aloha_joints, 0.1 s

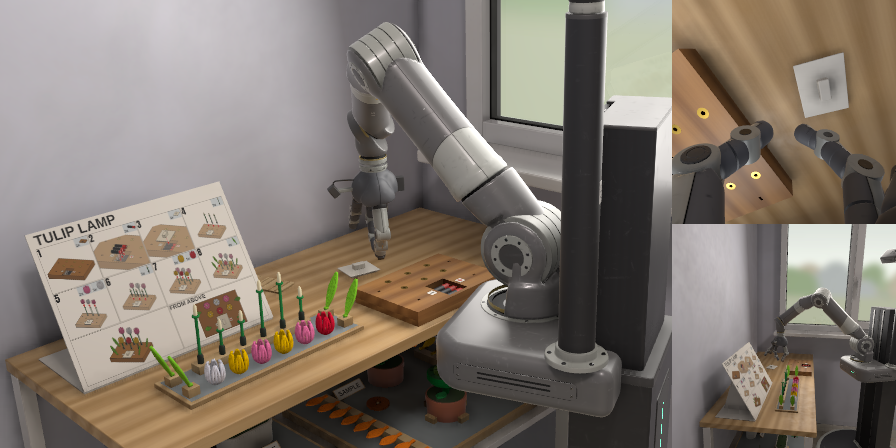R joints 6 40 -45 97 14 67 -29, 499 -359 877, -1 -1 -100, 61 -80 0, 21, tips 0 -24 176, 30 124 157, 0 21 178, -30 125 157. Torso joints 677. Base. Camera -342 1381 1608, 45 -83 -33, -89 -46 -6
[0.104, 0.700, -0.792, 1.697, 0.249, 1.164, -0.498, 0.14, 0.000, -0.024, 0.176, 0.030, 0.124, 0.157, 0.000, 0.021, 0.178, -0.030, 0.125, 0.157, 0.677, 0.000, 0.000, 0.000]

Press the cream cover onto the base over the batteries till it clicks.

[0.161, 0.742, -0.728, 1.585, 0.212, 1.215, -0.611, 0.14, 0.000, -0.023, 0.176, 0.030, 0.125, 0.157, 0.000, 0.021, 0.178, -0.030, 0.124, 0.156, 0.677, 0.000, 0.000, -0.001]
